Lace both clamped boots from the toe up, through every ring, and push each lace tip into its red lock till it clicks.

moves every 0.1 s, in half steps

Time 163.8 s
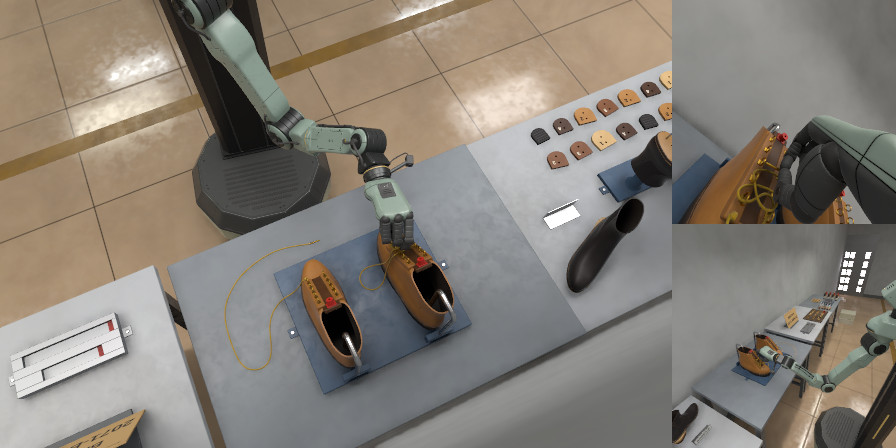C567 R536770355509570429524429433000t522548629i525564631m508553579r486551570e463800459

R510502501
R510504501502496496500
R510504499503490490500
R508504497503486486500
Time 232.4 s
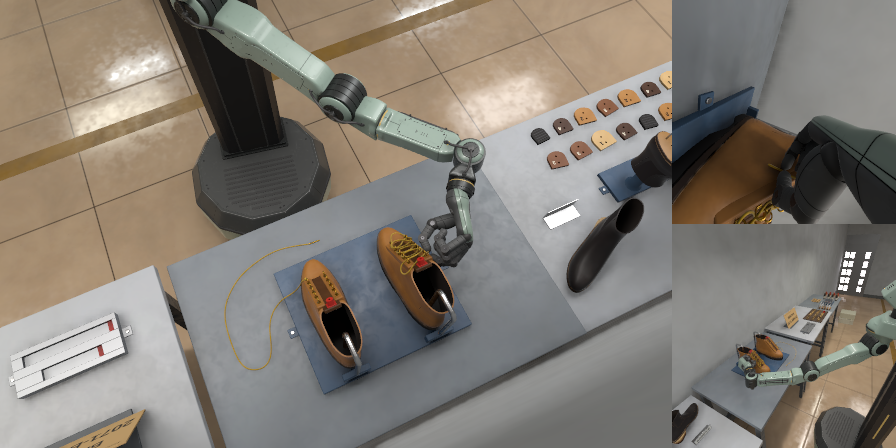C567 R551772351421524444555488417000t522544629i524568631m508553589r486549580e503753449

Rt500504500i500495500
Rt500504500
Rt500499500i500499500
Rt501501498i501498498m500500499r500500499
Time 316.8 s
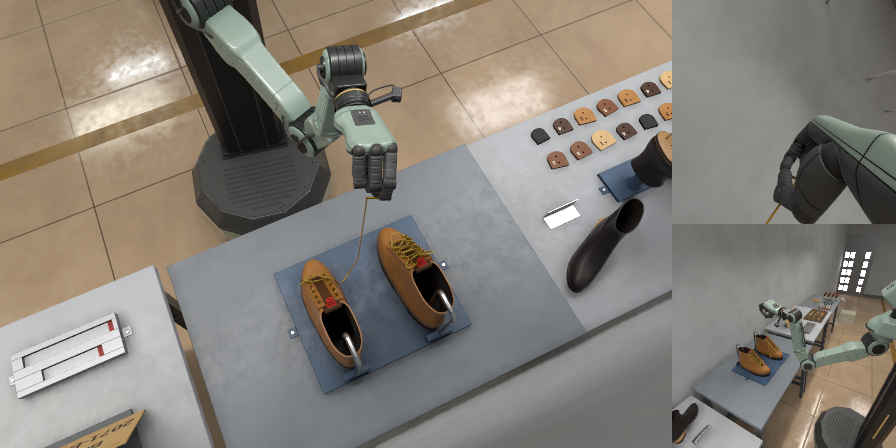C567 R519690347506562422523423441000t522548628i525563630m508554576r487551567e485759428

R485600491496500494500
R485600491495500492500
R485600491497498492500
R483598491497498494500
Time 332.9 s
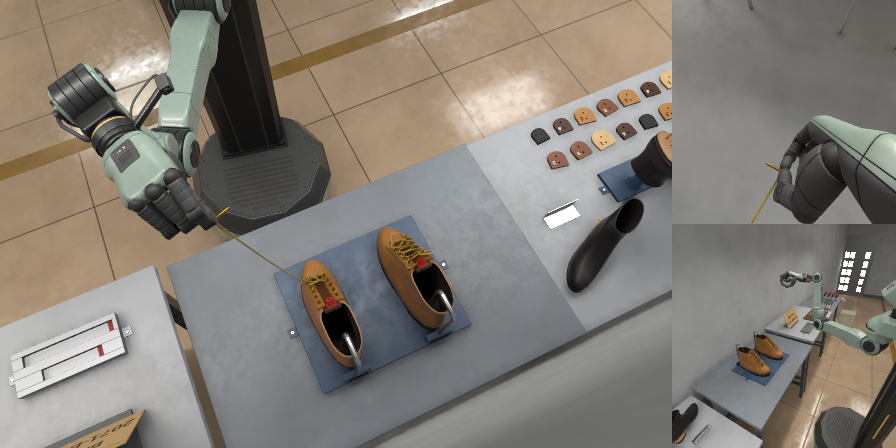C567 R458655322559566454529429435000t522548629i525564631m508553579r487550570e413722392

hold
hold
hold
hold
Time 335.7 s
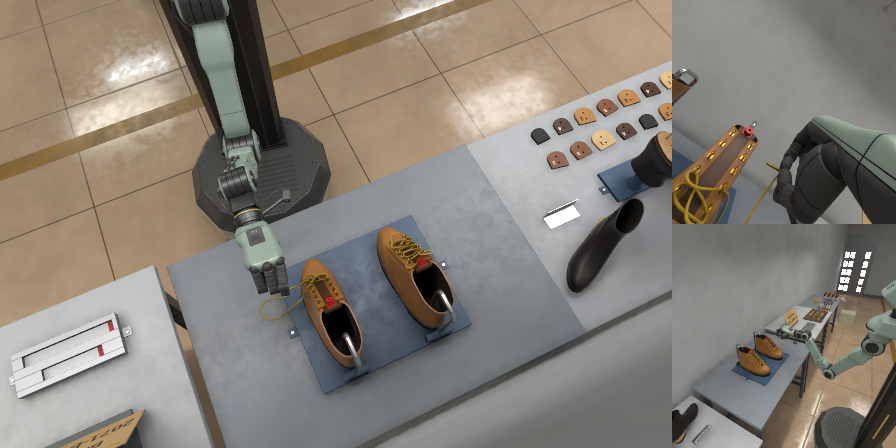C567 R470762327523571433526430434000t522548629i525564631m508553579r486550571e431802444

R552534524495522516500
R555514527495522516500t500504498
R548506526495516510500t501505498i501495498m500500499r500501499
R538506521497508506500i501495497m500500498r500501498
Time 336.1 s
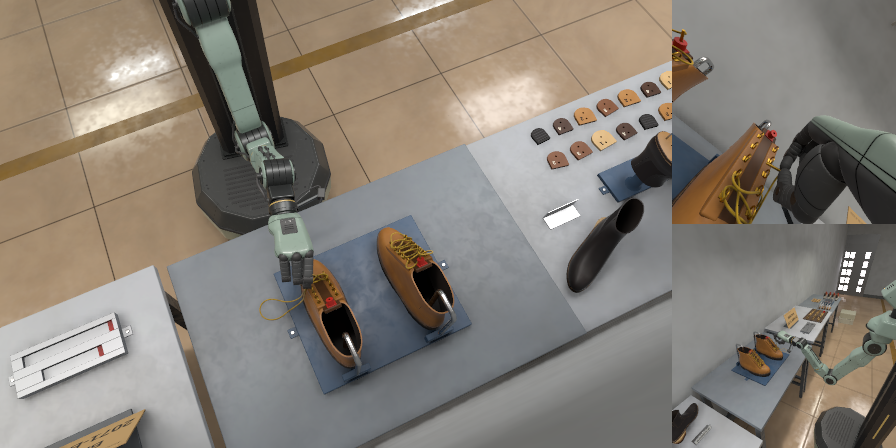C567 R482767333505569428523429433000t522548629i525563631m508553579r486551570e439805451

R527508512t501506497i501494496m500500497
R520510504t501507497i501493496r500500498
R514512497t500505497i500495497
R507510491t500503498i500497498
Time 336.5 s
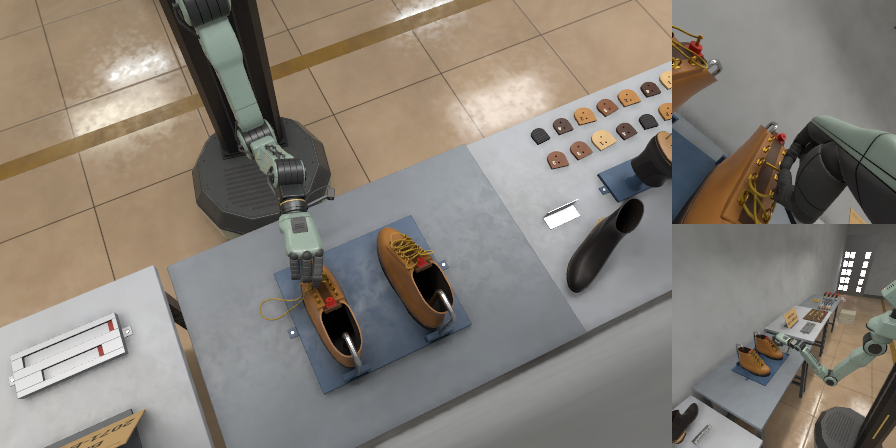C567 R486770333504569428523429433000t522548629i525563631m508553576r486551568e441805453

Rm500500502r500500501
R500502498r500500502
Rm500500503r500499502
hold
hold
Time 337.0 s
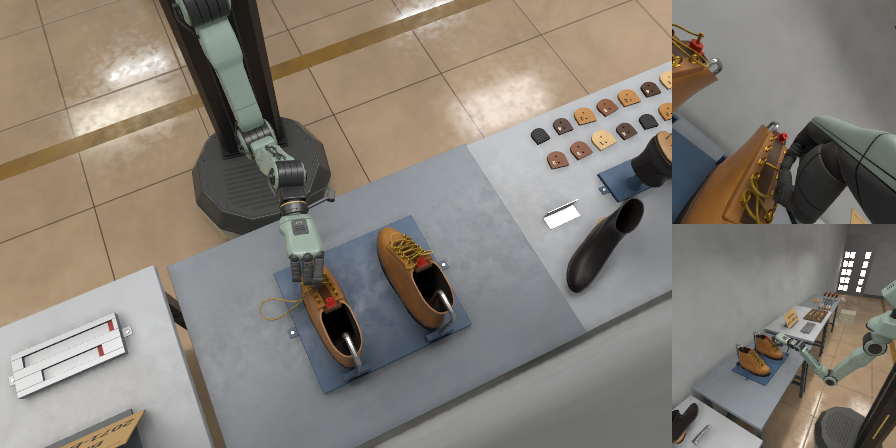C567 R486770333504569428523429433000t522548629i525563631m508553579r486550570e441805453

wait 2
R502500500
R506500499
R510502499
R510504501502496496500
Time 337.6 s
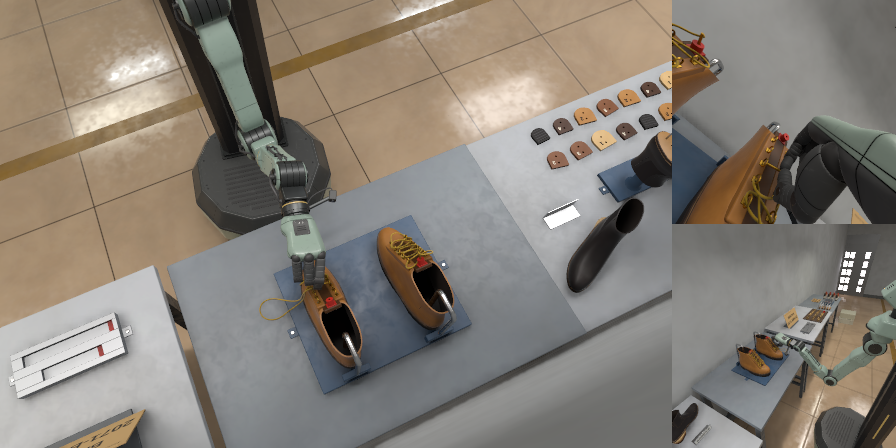C567 R487770332504569428523429433000t522548629i525563631m508553579r486550570e442805453

R510504501503490490500
R508504499505486486500
R508506497505484484500
R508506497507482483500
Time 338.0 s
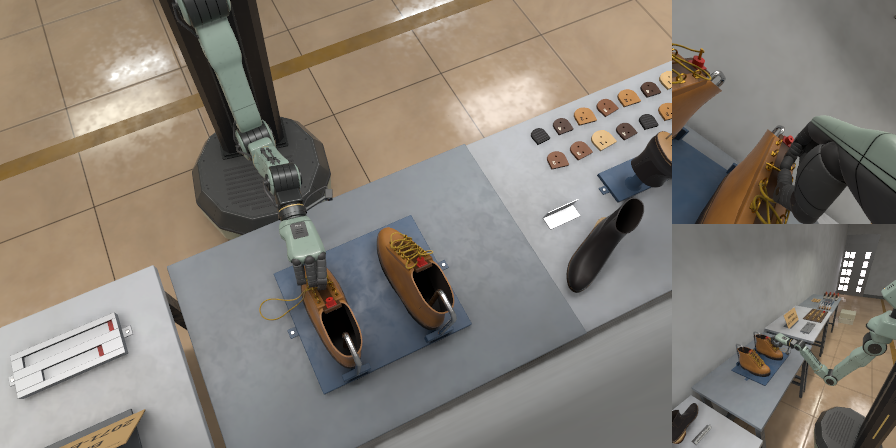C567 R490772333518571431523429433000t522548629i525563631m508553579r486550570e439805452

R508506499507480483500
R508502499504482482500
R506502499505484484500t501504498i501496498r500500501
R504502500503490492500
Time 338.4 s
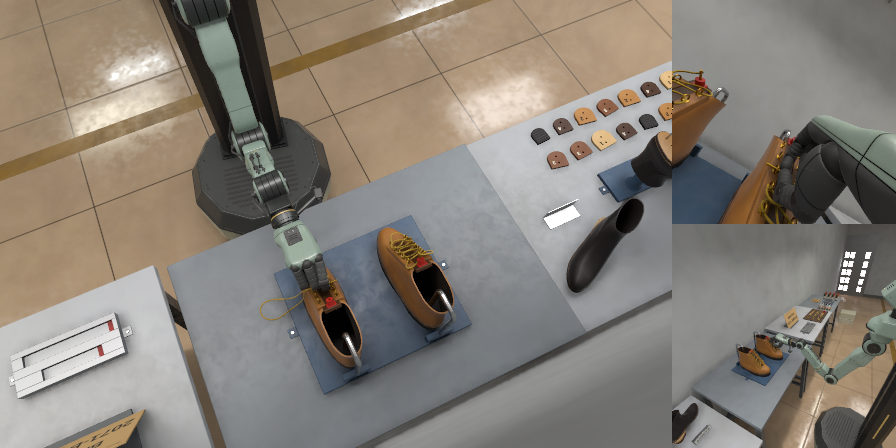C567 R492773333535570438523429433000t522548629i525563631m508553579r486550570e436805451

hold
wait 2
Rt500503498i500498498m500500501r500500501
Rt500500499i500501499m500499505r500499504
Rt500496500i499505500r500499507
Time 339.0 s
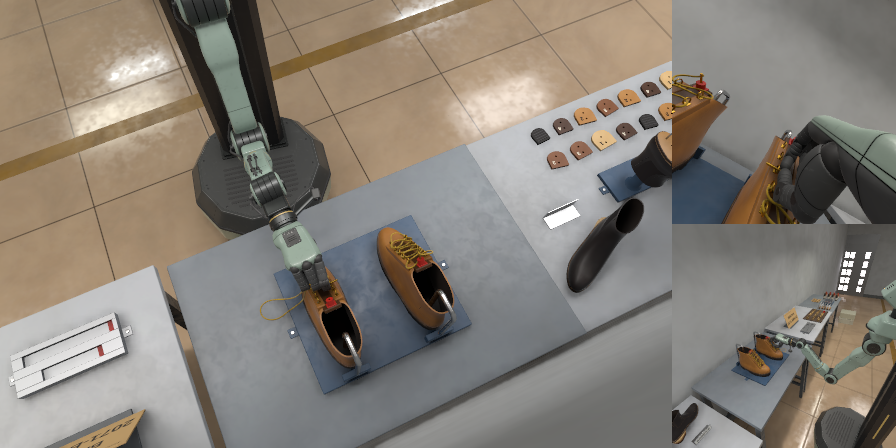C567 R492773333537570439523429433000t522548629i525564631m508553580r486550572e436805451

Rt500495500i499506500r500499507
Ri499505500m499500503r500499505
hold
Rm500500503
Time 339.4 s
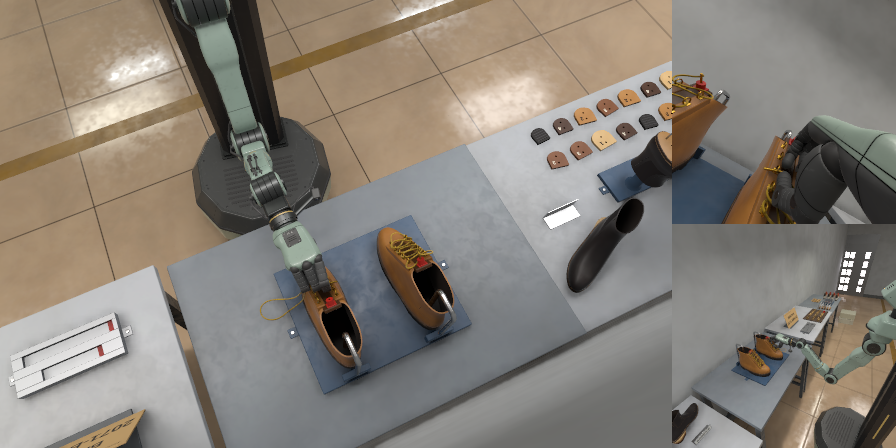C567 R492773333537570439523429433000t522543628i524570631m508552586r486548580e436805451

Rm500500503
R496496504
R491490509m500500502
R487488509
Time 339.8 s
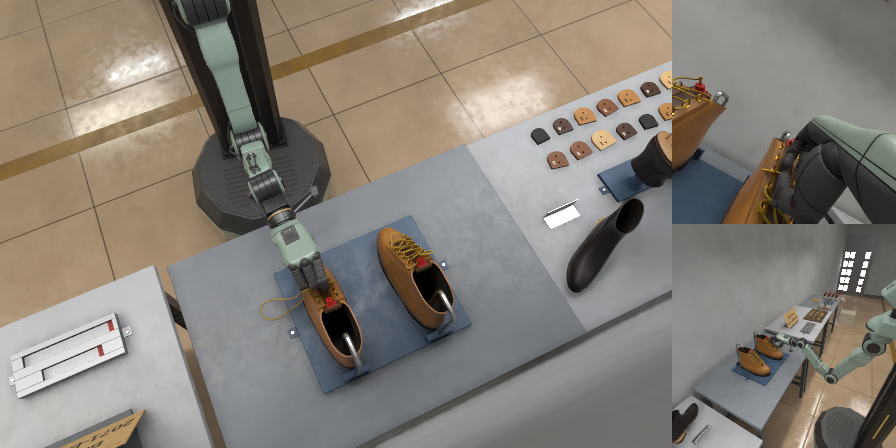C567 R491771334537570439523429433000t522543628i524570631m508552589r486548580e436805451

R487486509
R491488507
hold
R498500502
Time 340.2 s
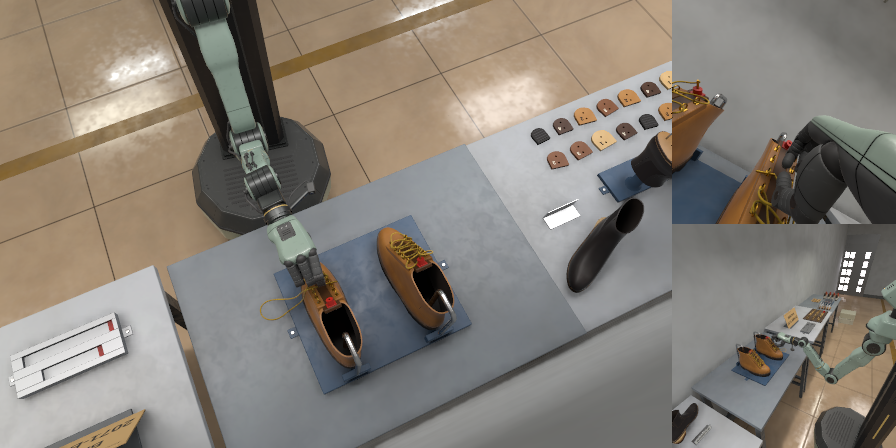C567 R490769335537570439523429433000t522543628i524570631m508552589r486548580e435805451

hold
R500500500
R506500501501504506500
R514500505500512518500
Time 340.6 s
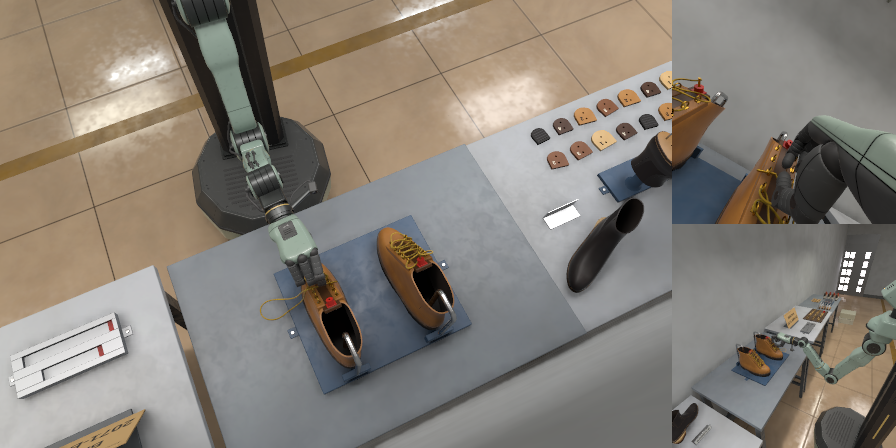C567 R490770335533571438524430432000t522543628i524570631m508552589r486548580e436805451

R519498508498516526500
R521500510496518526500
R519502510496518526500
R519502508498518528500
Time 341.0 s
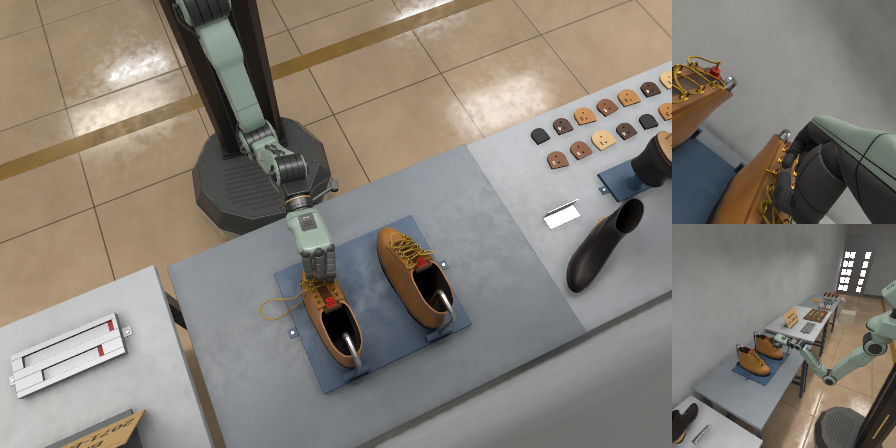C567 R493770337509574433529434431000t522543628i524570631m508552589r486548580e443804452

R521500508498518528500
R523502508496518528500
R520508502498516524500
R518512494500512518500
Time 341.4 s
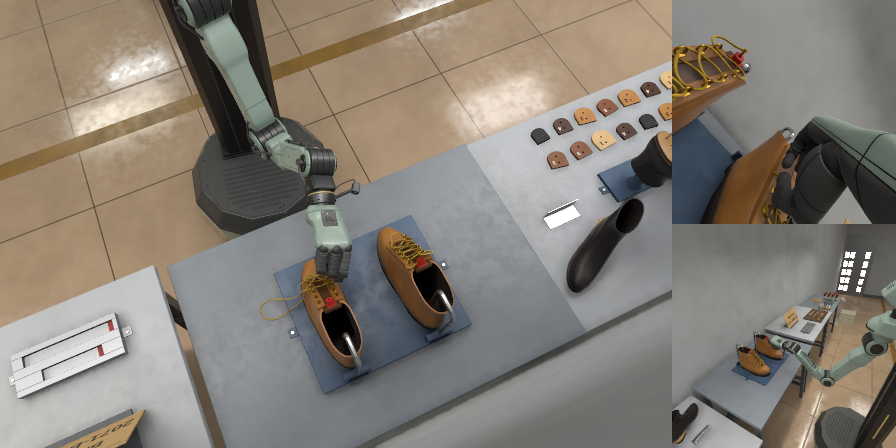C567 R497771338486573433532439428000t522543628i524570631m508552589r486548580e451802451

R511514491499508512500
R505514490
R501510490
R497508490
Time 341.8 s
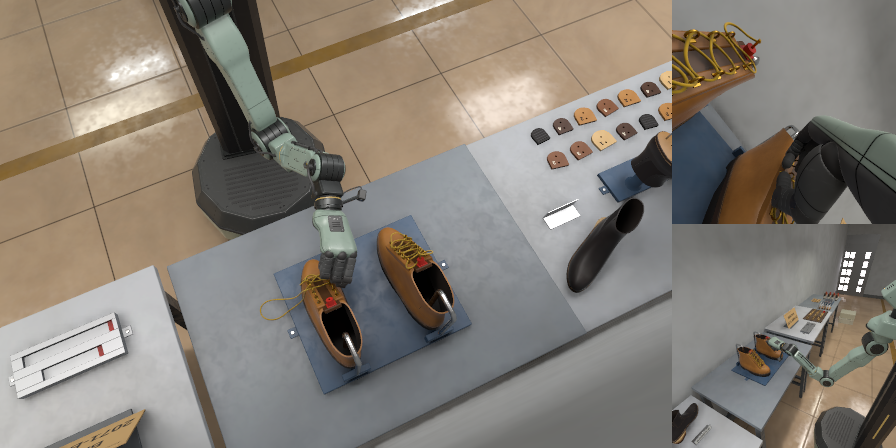C567 R498773336482572433533440427000t522543628i524570631m508552589r486548580e453801451

R497506494
hold
hold
R500502498t500503500i500497500
Rt500505500i500495500
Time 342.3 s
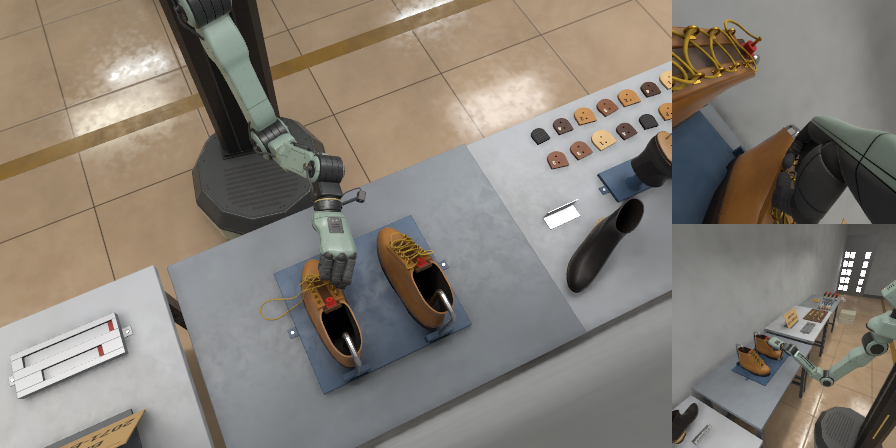C567 R497774335482572433533440427000t522543628i524570630m508552589r486548580e452801451

hold
Rt500504500i500495500
Rt500503500i500496500
Rt500499500i500500501
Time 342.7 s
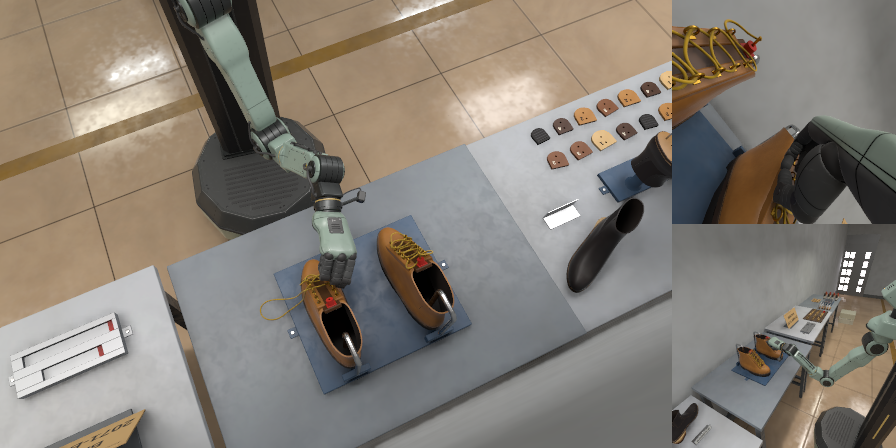C567 R498774335482572433533440427000t522548629i525565631m508552589r486548580e452801451

Rt501501498i501498498m500500499r500500499
Rt501504497i501496497m500500496r500500496
R504502500t501507497i501493497
R512502501m500500496r500500496
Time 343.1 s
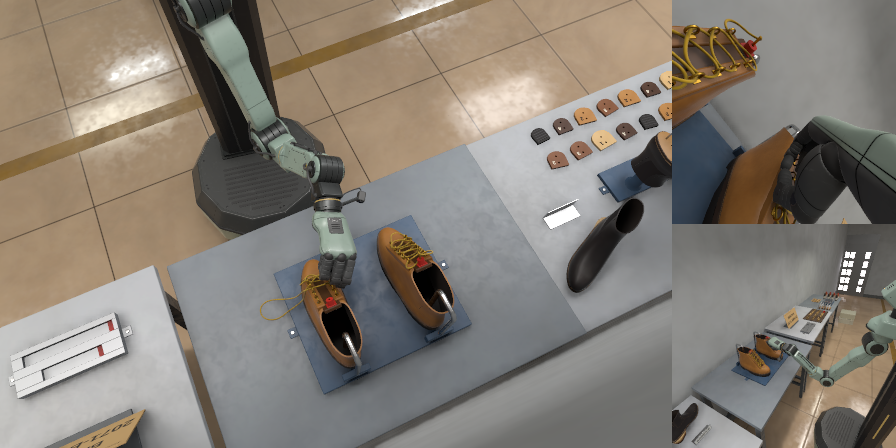C567 R498774335482572433533440427000t522547628i525565630m508552586r486548577e452801451

R518502504m500500496r500500497
R521498510m500500496r500500497
R519490516i501493496m500500496r500501497
R516480523t501506497i501494496m500500496r500501497
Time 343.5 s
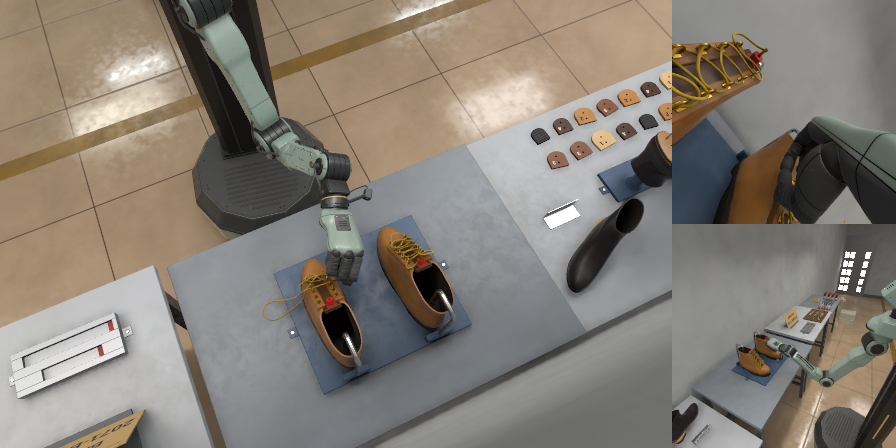C567 R501774337482572433533440427000t522547629i525565631m508552582r486548573e454800451

R510470527t501504498i501496497m500500496r500501497
R509456529t501503499i501497498m500501498r500501498
R512442523500500498500r500501499
R515428513498498498500m500501501
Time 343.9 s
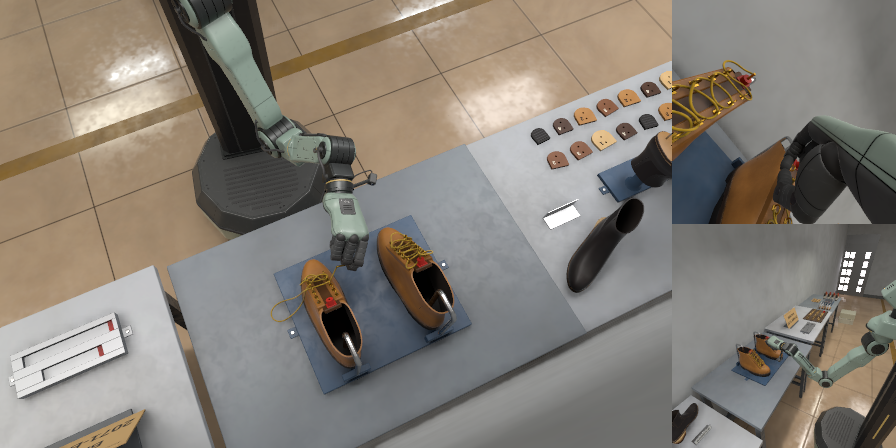C567 R505764343482571432532439427000t522547629i525565631m508553578r486550570e458798451

R519414506498498496500r500500501
R523406506498498496500
R524400504498498496500
R524398504498498496500
